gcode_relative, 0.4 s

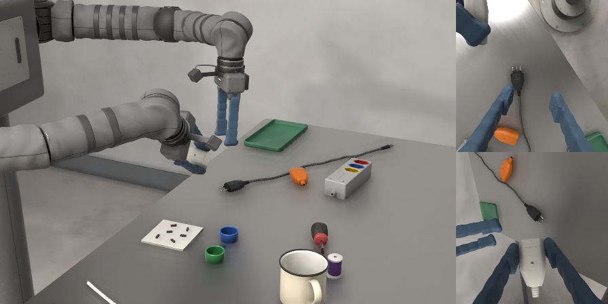R 601 -4 126, 5 75 -66, 0 -66 -75, 39. L 619 136 135, -5 -4 -100, -59 80 0, 60. Camera 1081 -1262 689, -29 88 -38, 95 31 -1

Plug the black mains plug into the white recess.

T1 G91 G1 X-25.7 Y6.6 Z5.3 A2.4 B2.9 C-0.5 S29.2
T2 G91 G1 X22.5 Y-7.9 Z-62.3 A0.1 B1.4 C9.1 S59.9
